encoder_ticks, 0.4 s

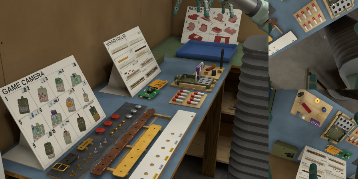R joints 109 50 -75 118 -119 140 109, 382 -245 351, 0 1 -100, 0 100 1, 142, tips 0 -82 147, 71 41 147, -71 41 147. L joints 123 33 -89 100 -105 129 -66, 423 142 415, 0 0 -100, 0 -100 0, 142, tips 0 82 147, 71 -41 147, -71 -41 147. Torso joints 423. Base. Camera 4 1616 663, 40 -83 -38, -90 -44 0
3285,2622,1191,3389,695,3643,3292,142,0,-82,147,71,41,147,-71,41,147,3451,2426,1033,3191,851,3518,1302,142,0,82,147,71,-41,147,-71,-41,147,423,0,0,2048

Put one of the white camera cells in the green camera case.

3285,2603,1191,3383,694,3645,3302,142,0,-82,147,71,41,147,-71,41,147,3450,2441,1028,3191,849,3517,1289,142,0,82,147,71,-41,147,-71,-41,147,423,-6,-28,2072
